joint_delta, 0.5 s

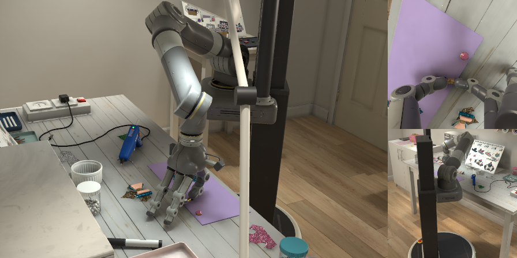R joints -48 60 57 82 -76 78 34, 152 639 761, 2 2 -100, 54 84 2, 14, tips 0 -22 157, 30 119 161, 0 15 160, -30 116 164. Torso joints 613. Base. Camera 74 1805 1478, 5 -92 -39, -100 -8 4

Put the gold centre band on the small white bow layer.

R537445517559526502698496t500502501i500499501m500498500r500505495
